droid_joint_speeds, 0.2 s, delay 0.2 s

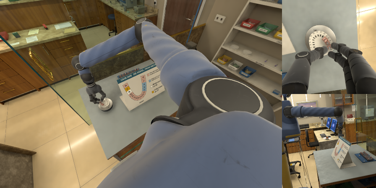R joints 85 35 -107 98 -72 -2 90, 727 -176 970, -8 2 -100, 46 89 -2, 3, tips 0 -15 176, 15 15 179, -15 7 177. Torso joints 918. Base. Head -45 52. Camera 112 -60 1727, 43 -43 -79, -71 -71 0

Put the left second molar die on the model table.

[-0.02, 0.01, -0.01, -0.01, 0.01, -0.01, -0.02, 1.00, 0.000, 0.000, 0.000, 0.000, 0.000, 0.000, 0.000, 0.000, 0.000, 0.000, 0.000, 0.000, 0.00, 0.00, 0.00]
